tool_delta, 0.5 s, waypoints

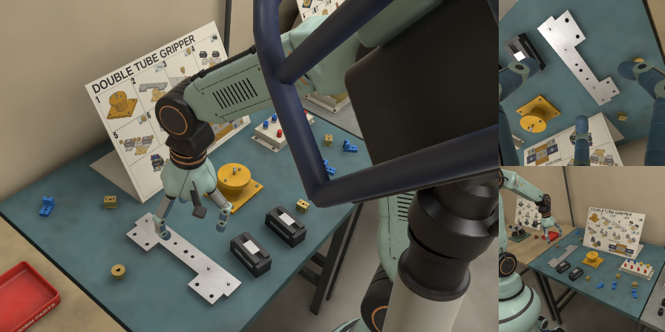R -54 701 591, 1 100 -1, -97 1 24, 94, tips 0 -60 146, 46 27 147, -46 26 147. Base. Camera 889, 6 69 72, 100 -8 0

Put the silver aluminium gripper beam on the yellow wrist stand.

R474510547500500612482t500512500i494497500m506497500 B500500500
